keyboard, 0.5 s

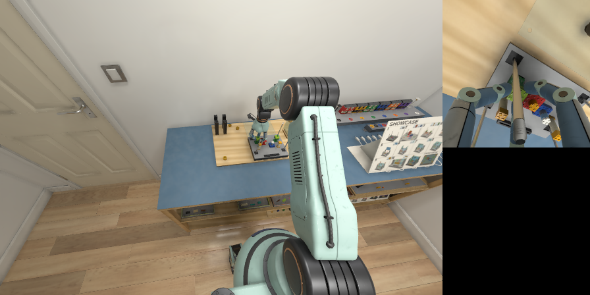R 222 682 586, 5 100 1, 99 -5 15, 22, tips 0 -16 145, 17 11 146, -17 11 146. Base. Head -7 53. Camera 764, 0 80 60, 100 0 0

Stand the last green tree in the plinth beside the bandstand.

> a2 r6 x15
